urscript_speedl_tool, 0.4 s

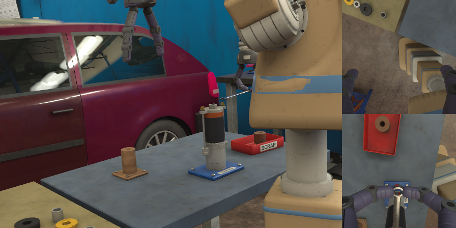R 256 232 1456, 0 100 -1, 65 -1 -76, 10, tips 0 -15 129, 0 12 130. L -61 44 928, 0 100 0, 44 0 90, 126, tips 0 75 146, 0 -74 147. Base. Camera 470, -1 19 98, 100 7 0

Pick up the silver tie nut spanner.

speedl(in_tool([0.002, -0.013, -0.001, 0.00, 0.00, -0.09]), a=5) # right
rq_move(255) # right
set_thumb([0.000, 0.000, 0.000]) # right
set_index([0.000, 0.000, 0.000]) # right
speedl(in_tool([0.000, 0.000, 0.000, 0.00, 0.00, 0.00]), a=5) # left
rq_move(0) # left
set_thumb([0.000, 0.000, 0.000]) # left
set_index([0.000, 0.000, 0.000]) # left
set_base([0.000, 0.000, 0.000])
